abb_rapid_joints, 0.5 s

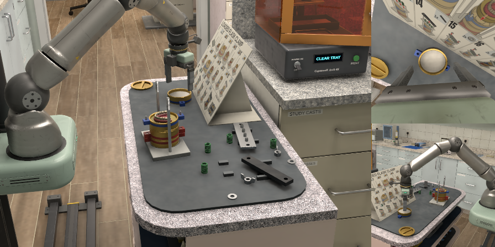R joints -20 48 32 82 -27 58 23, 504 387 74, 0 0 -100, 57 -82 0, 104. Torso joints 481. Base. Camera 283 -1300 741, 13 89 -44, 99 -15 -3
MoveAbsJ [-20.1,48.1,31.5,82.0,-27.2,57.7,22.8], vmax, fine, tool0;
g_MoveTo 104.4;
Set_torso [480.7];
Set_base [0.0,0.0,0.0];

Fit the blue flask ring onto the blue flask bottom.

MoveAbsJ [-21.2,51.2,29.8,82.9,-28.5,53.6,23.7], vmax, fine, tool0;
Set_base [0.0,-0.1,0.0];
